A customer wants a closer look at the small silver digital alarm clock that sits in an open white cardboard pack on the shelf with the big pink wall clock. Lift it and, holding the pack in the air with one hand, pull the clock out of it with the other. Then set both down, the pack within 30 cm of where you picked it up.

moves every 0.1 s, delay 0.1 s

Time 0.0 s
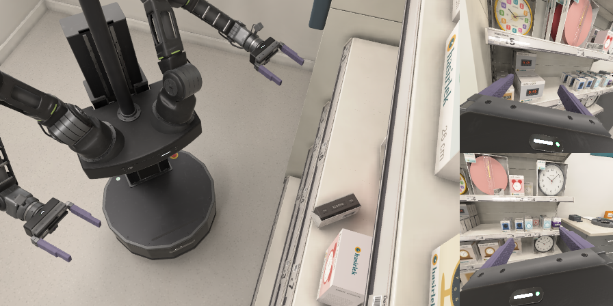C559 R406758335589507454457477413110e342688419 L559758487572507431430508429110e442705529

hold
L499495493499503500500
L496487483498506499500
L494478472498510499500
L492471464497514499500
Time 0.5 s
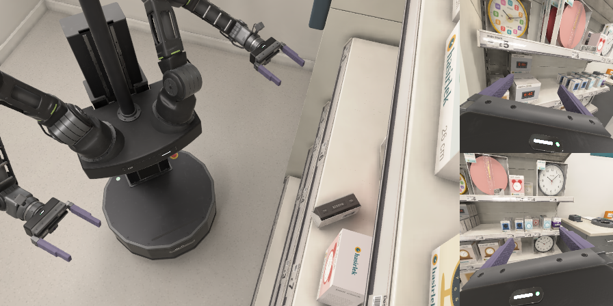C559 R406758335589507454457477413110e342688419 L558753481565505425424507435110e443703528

L493469459497515499500
L494469457498515498500
L496470457499515499500
L498471457500514500500
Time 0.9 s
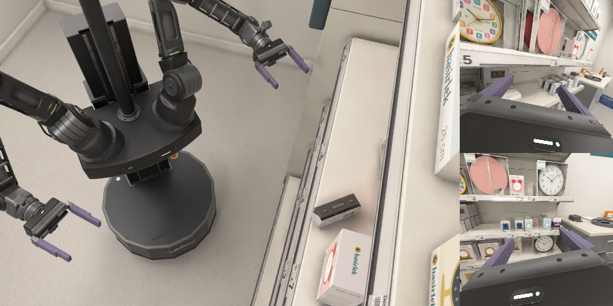C559 R406759335589507454457477413110e342688419 L555739462546502411412506454110e448700526

L500472456501513500500
L501474456502513500500
L503476456503512500500
L504477456504510501500
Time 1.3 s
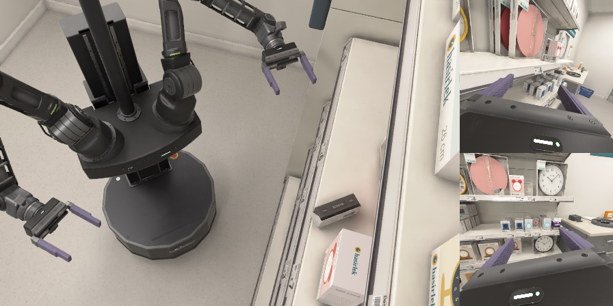C559 R406759335589507454457477413110e342688419 L555729445530505405405507470110e456697524

L505478456505509501500
L506479456505508501500
L507481455506507502500
L507483454507506502500
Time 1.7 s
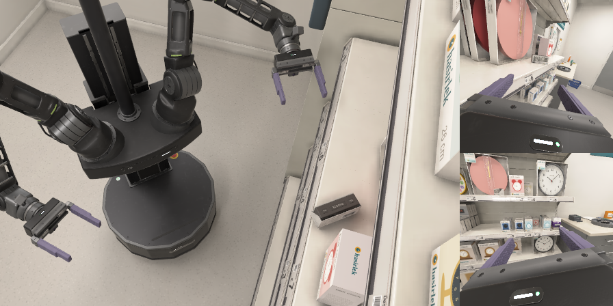C559 R406759335589507454457477413110e342688419 L558719422515515402401506486110e470690515

L507484454508504502500
L508485455508503502500
L508486454508501502500
L507488454509499502500
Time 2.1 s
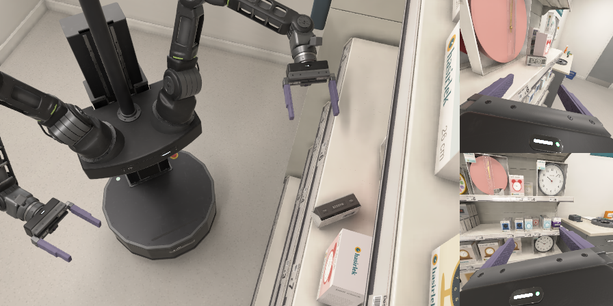C559 R406759335589507454457477413110e342688419 L562712402508529405400504493110e480687503

L506490454509497503500
L505491453509495503500
L503493453510493503500
L501495453510491502500
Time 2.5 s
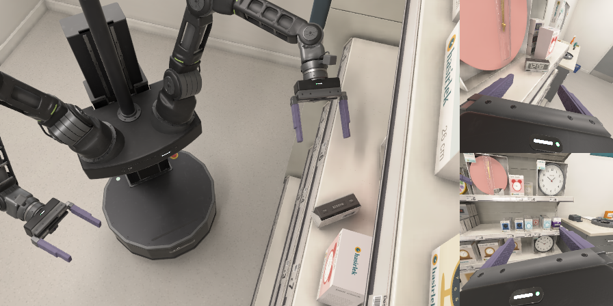C559 R406759335589507454457477413110e342688419 L564709380512543411401500487110e488685490

L499497455509488502500
L496498457508486502500
L495498465506486501500
L496498476504489500500
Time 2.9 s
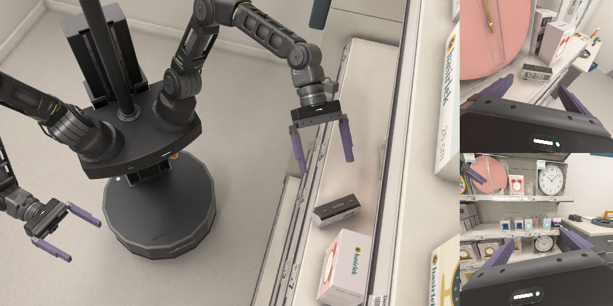C559 R406759335589507454457477413110e342688419 L563708361525555420405499469110e493686480

R500499501 L498498487502493500500
L499499496501497500500
hold
hold
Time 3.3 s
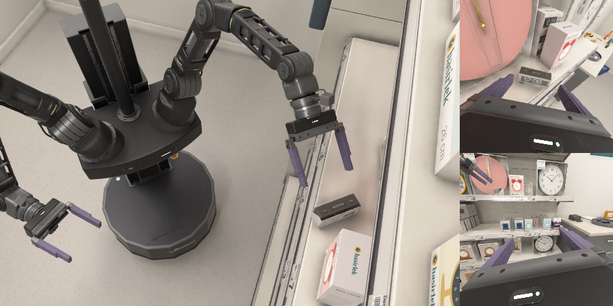C559 R407759335589507455457477413110e342688419 L562708357530557423407500463110e493686477

hold
hold
L500499502
L500499503
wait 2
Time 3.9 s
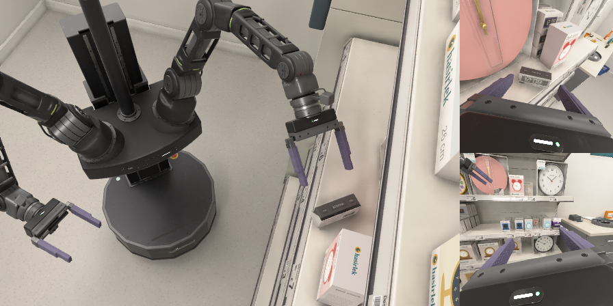C559 R406759335589507455457477413110e342688419 L562708358530557423407500463110e493686477

L500500500
L504505492
L509510484
L510513481
L508513482
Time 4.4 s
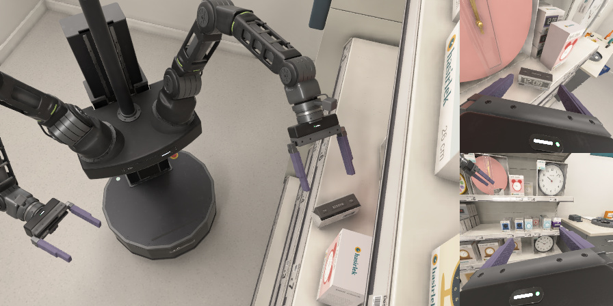C559 R406759335589507454457477413110e342688419 L564710354530557423407500463110e495687474

L507510485
L505509488
L504508490
L504507491
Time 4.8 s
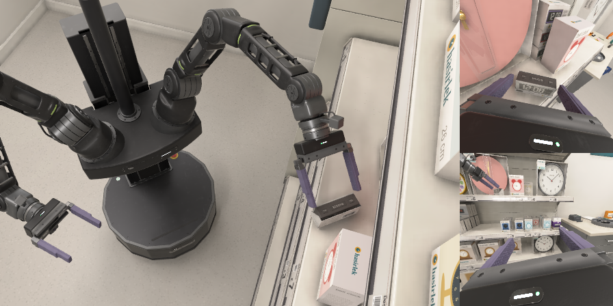C559 R407759335589507455457477413110e342688419 L568716346530557423407500464110e499689466

L502504494
hold
hold
hold
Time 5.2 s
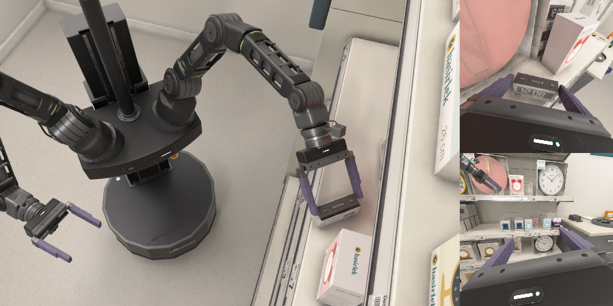C559 R407759335589507455457477413110e342688419 L569718344530557423407500463110e500690464

R511494504501498502460 L500499502500500500460
R524489507503496505460 L500499501500500500460
R534484510504495507460 L500499502500500500460
R541480511505495508500 L499499502500500500460
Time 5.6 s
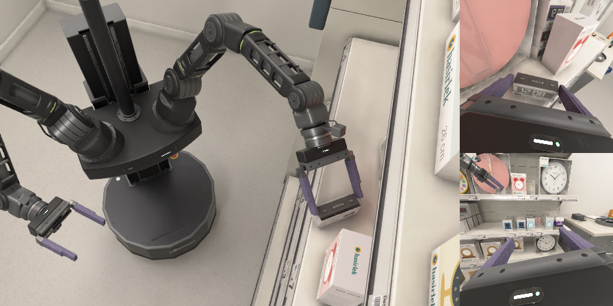C559 R414756336590513459462477410110e337690426 L569718344530557423407500463105e500690464

R545479511505495508460 L500499501500500500490
R545479512504495508460 L500499501500500500490
R545479512504495507461 L499499501500500500490
R545479511504496506500 L499499501
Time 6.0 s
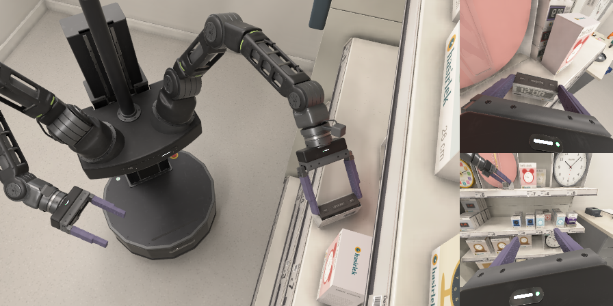C559 R431748341591525466471480407081e336690430 L569718344530557423407500463105e500690464

R546480511503496505500 L499496501
R546480510503496504500 L500493501
R546480510503496503500 L500489502
R546481510503497503500 L499488502
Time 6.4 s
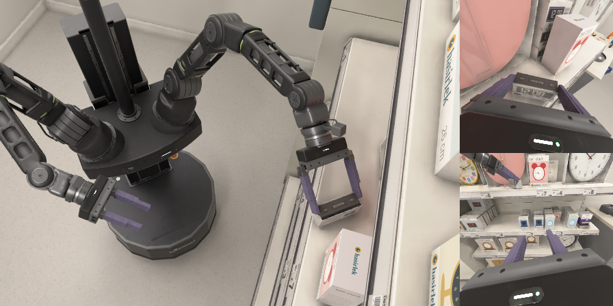C559 R454738345590535475479483404051e343687424 L569716344530557424407500463105e500690464

R546481510502497503500 L498487504499501500500
R546481510502497502500 L498486506499502500500
R547482510502497501500 L498487508500503500500
R546482509502497500500 L498488510500504500500
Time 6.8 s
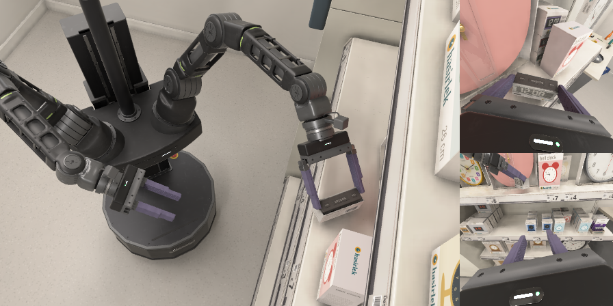C559 R476730349590540481485486402051e354684416 L568711345528557423406500465105e500690465

R547482509502496500500 L497490512500504500500
R547483508502496499500 L496491514500505500500
R547483508503496499500 L497492516500505500500
R547483508503496498500 L496492516500505500500
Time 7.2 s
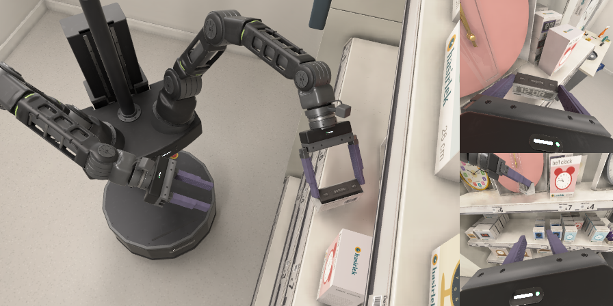C559 R497723353590541487491490401051e367684407 L568707351523557421404500472105e499689468

R548484509502495497500 L496493516500505500500
R548485508502494497500 L496493516500506500500
R548485507502494497500 L496493516500506500500
R548485507503494496500 L496492515500505500500
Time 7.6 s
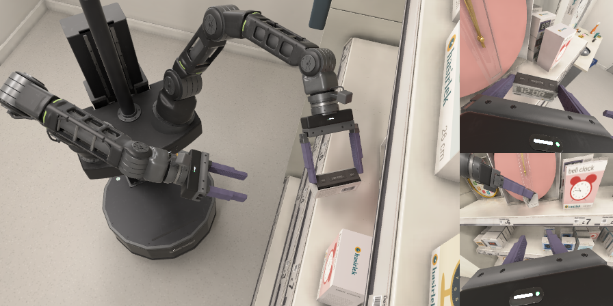C559 R519716357592539497499494400051e385687400 L567704358517557419402500480105e499689472

R547486508503493495500 L496493513500504500500
R545487507503492495500 L497495511500504500500
R536490505503493496500 L498496508
R525493504502495496500 L498497505500502500500
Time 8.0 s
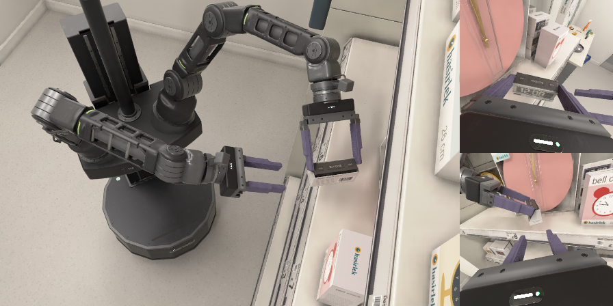C559 R540711360594534509510499400051e404696394 L566702363512557418401500486105e498688474

R511495502 L497497504
R502497500
hold
L498499500
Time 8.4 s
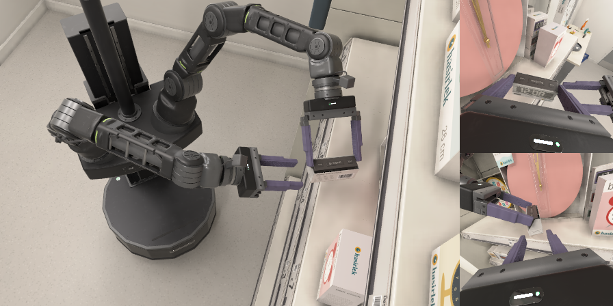C559 R545709361594531512513500401051e407698393 L566702364511557418401500487105e498688474

hold
hold
R497499501
R496498501 L497498500
hold
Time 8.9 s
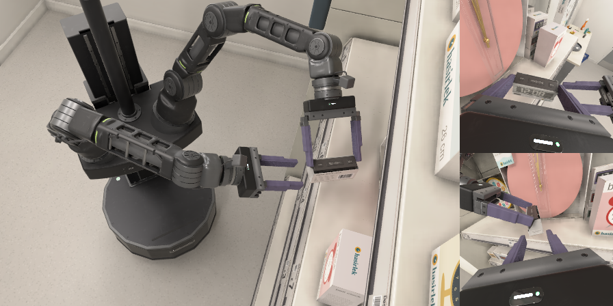C559 R545709361594531512513500401051e406698393 L566702364511557418401500487105e498688474

hold
L498499500
hold
R502499501
R510500502
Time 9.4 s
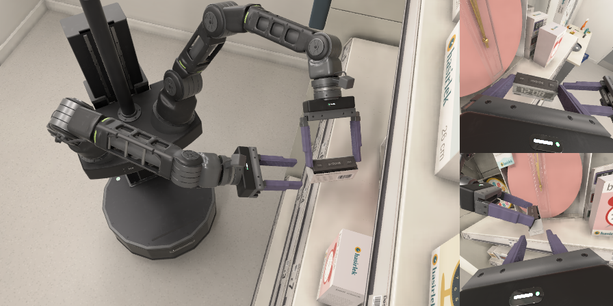C559 R546709361594531512513500401051e407698393 L565702363511557418401500487105e498688474

R517500503
R521501503
R520500503501500500500
R517499503
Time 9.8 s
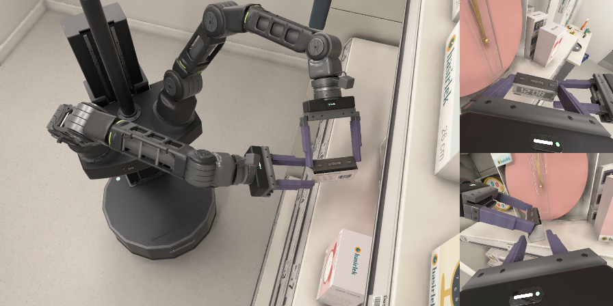C559 R555710362594531513513501401051e417705393 L565702363511557418401500487105e498688474

R514499502
R513499502
R509499502
R503499502
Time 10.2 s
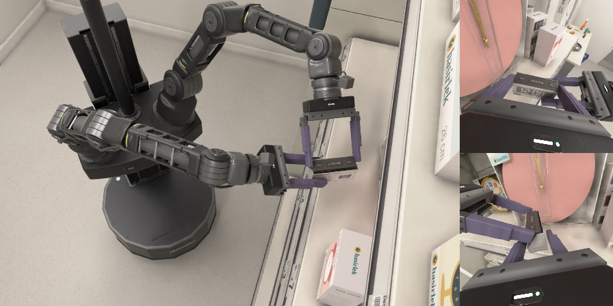C559 R561710362594532513513501401051e426712394 L565702363511557418401500487105e498688474

hold
hold
hold
hold
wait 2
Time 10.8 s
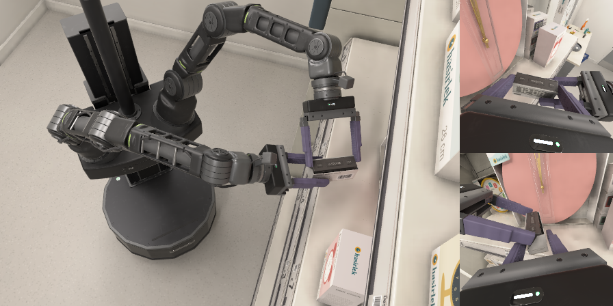C559 R561710363594531513513501401051e426712394 L565702363511557418401500487105e498688474

hold
R498499501500500500497
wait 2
R498499501
R498499501500500500497
hold
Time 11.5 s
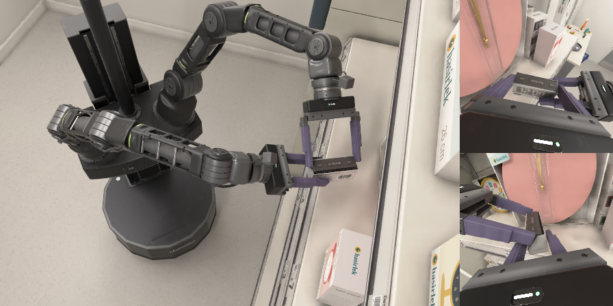C559 R561710363594531513513501401045e426712394 L565702363511557418401500487105e498688474

R498499501500500500497
hold
R498499501499500500497
hold
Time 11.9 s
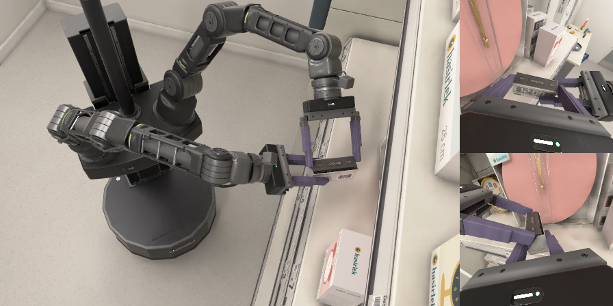C559 R561710363594532512513501401041e426712394 L565702363511557418401500487105e498688474

R498499501500500499497
hold
R497499501500500500500
R498498501500500500497
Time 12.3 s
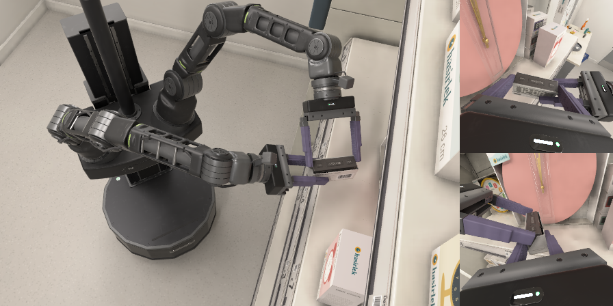C559 R561710363594531512513501401040e425712394 L565702363510557418401500487105e498688474

hold
R498499501
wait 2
L498496501
L498493501
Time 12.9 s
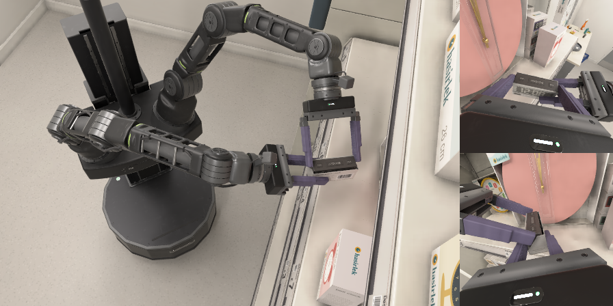C559 R561710363594531512513501401040e426712394 L565702363511557418401500487105e498688474

L498491500
L498490500
L498490500
L498489501
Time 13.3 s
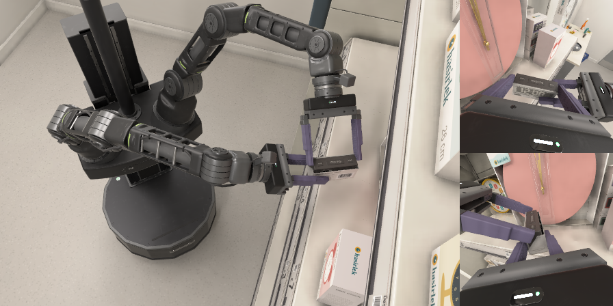C559 R561709363594530512513501401040e425712394 L565700363510557419401500487105e499689473

L498484501
L498478501
L498475500
L499478500
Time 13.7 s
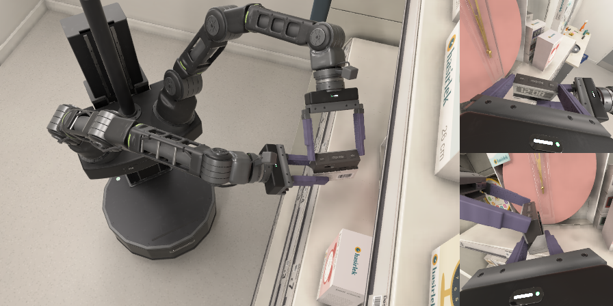C559 R561710363594531512513501401040e425712394 L565692364511557418401500487105e501690469

L498486500
hold
hold
hold
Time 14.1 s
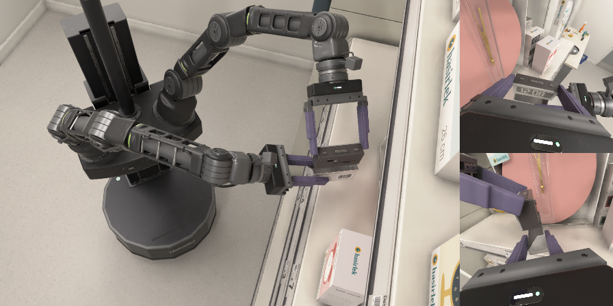C559 R561710363594531512513501401040e426712394 L565687363511557418401500487105e502691466

R501501500500502500500 L506499511500496500500
R505503499500505500500 L515499522500492500500
R510505500500508500500 L522502533500489500500
R513507498499511500500 L525507539500486500500
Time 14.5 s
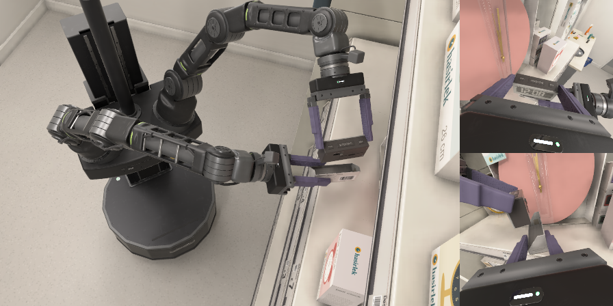C559 R563711362595531508508501400040e426711395 L570688370517557419402500479105e500690470

R515509497499512500500 L526513540500484499500
R514509497500513500500 L526520538501484499500
R515508496500513499500 L524526535501484500500
R515508497500512499500 L522530533500484500500
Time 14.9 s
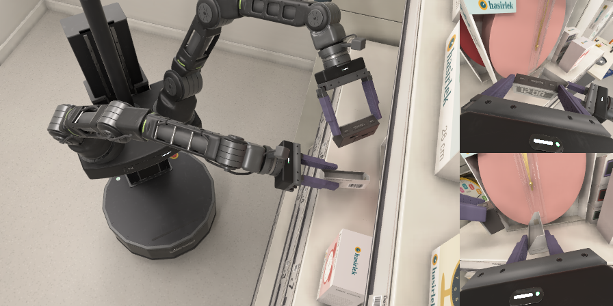C559 R572716361594531488487501401040e432713403 L584697388538557427411500454105e492686484

R512511498499511499500 L520532532500485500500
R509513499499509499500 L519533530500486500500
R504515499500505500500 L512532520500491499500
R500514500500502500500 L504530509501496499500
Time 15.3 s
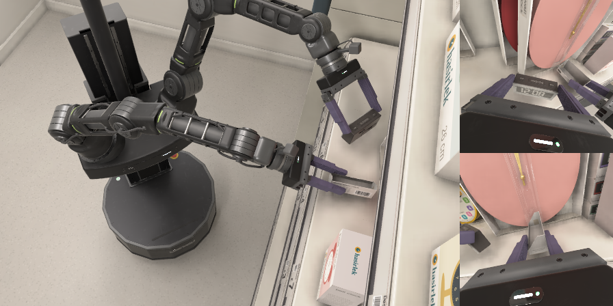C559 R577722360592531477475501403040e436716408 L592712400552556435422500438105e486685490

R498510500 L500521503501498500500
R498505501 L498512501
R498502501 L498505501
hold
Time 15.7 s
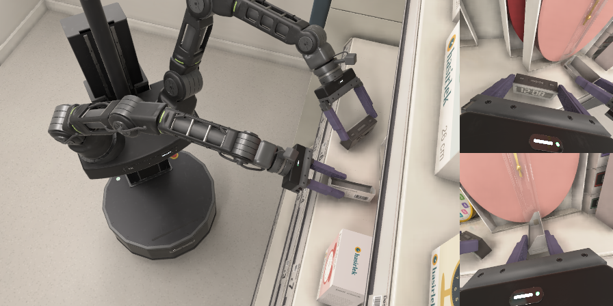C559 R577725360592531476475500403040e436715408 L593719401553556437423500436105e486685491

hold
hold
R498499500500500500522 L498499500500500500510
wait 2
R498499501
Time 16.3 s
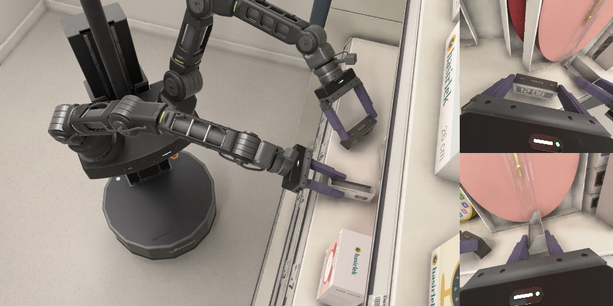C559 R576726360592531476475500403047e436715408 L593719401553557437423500436105e486685491

hold
R498499501
R493497502 L496496504
R483494504 L491491509
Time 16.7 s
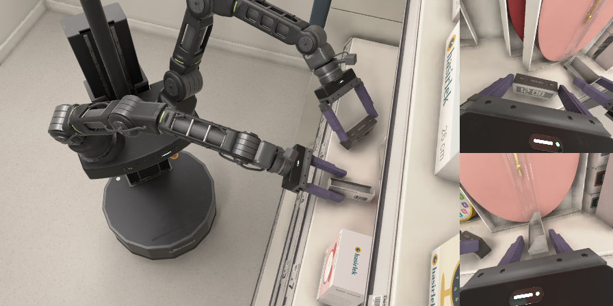C559 R576726360592531476475500403062e435714409 L592719401553557437423500436110e485685491

R472489507 L487486514
R463487510 L484484518
R460486511 L481480522
R460486511 L478476526
